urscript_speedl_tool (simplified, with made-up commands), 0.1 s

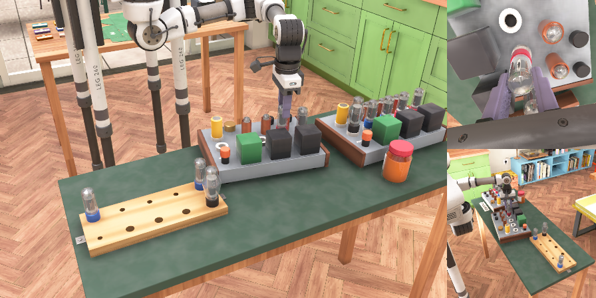R 164 576 1090, 0 100 0, -18 0 98, 28. Base. Camera 729, -1 54 84, 100 1 0

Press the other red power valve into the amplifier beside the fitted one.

speedl(in_tool([0.000, 0.005, 0.053, 0.00, 0.00, 0.00]), a=5)
rq_move(255)
set_base([0.000, 0.000, 0.00])
